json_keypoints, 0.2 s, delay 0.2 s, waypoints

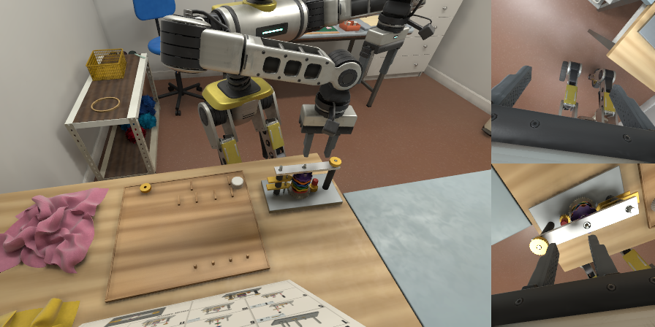R 456 -101 158, 1 0 -100, -55 -83 0, 42. L 362 178 256, 0 0 -100, 0 -100 0, 110. Base. Camera 741 -510 571, -59 40 -71, 54 84 2
{"right": {"points": [455.6, -101.4, 277.7, 473.6, -75.3, 157.9, 439.1, -127.2, 157.6]}, "left": {"points": [362.4, 177.8, 375.6, 362.5, 112.6, 255.7, 362.3, 242.6, 255.5]}, "base": [0.0, 0.0, 0.000]}

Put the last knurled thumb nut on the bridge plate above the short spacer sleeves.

{"right": {"points": [358.5, -252.4, 257.7, 361.0, -222.7, 137.7, 355.7, -281.8, 137.7]}, "left": {"points": [361.6, 177.7, 376.0, 361.7, 112.6, 256.0, 361.5, 242.6, 255.9]}, "base": [-0.3, 0.1, 0.000]}
